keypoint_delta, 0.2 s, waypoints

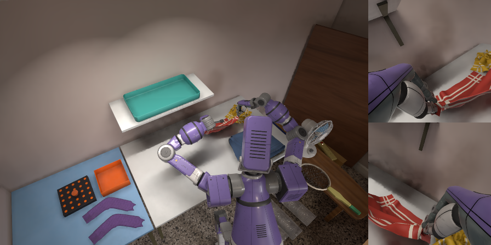R 339 1136 1106, -23 97 -9, -61 -8 79, 0, tips 14 42 124, 21 46 124, 6 50 126, -12 47 122. L 127 1136 995, 20 97 14, 30 8 -95, 0, tips 15 -38 125, 21 -50 126, 4 -47 125, -13 -47 122. Base. Camera 1329, -3 74 67, 100 3 0

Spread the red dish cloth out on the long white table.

R506473494489498502491497503t507539478i497479488m499487493r500500500 L497473492506498507506497507t505460477i497525487m501512494 B500500500
